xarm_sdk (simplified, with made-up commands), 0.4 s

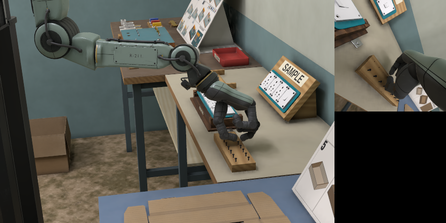R 566 -76 30, 10 -43 -90, 97 24 0, 0, tips 22 44 129, 24 69 131, 8 52 90, -14 48 79. Base. Camera 528 -1388 619, -10 93 -36, 99 9 -4
arm.set_servo_cartesian([566.4, -76.0, 30.2, -179.9, 26.2, 103.7])
arm.set_gripper_position(0)
arm.move_thumb(22.2, 43.5, 128.8)
arm.move_index(24.2, 69.4, 131.1)
arm.move_middle(8.3, 52.0, 89.6)
arm.move_ring(-13.6, 48.2, 79.4)
base.move(0.0, 0.0, 0.0)

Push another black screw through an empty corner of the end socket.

arm.set_servo_cartesian([565.3, -75.7, 28.0, -179.9, 26.1, 103.7])
arm.move_thumb(22.3, 43.6, 128.8)
arm.move_index(23.9, 69.0, 131.1)
arm.move_middle(8.2, 52.0, 89.7)
arm.move_ring(-13.6, 48.2, 78.9)
base.move(0.1, 0.0, 0.0)
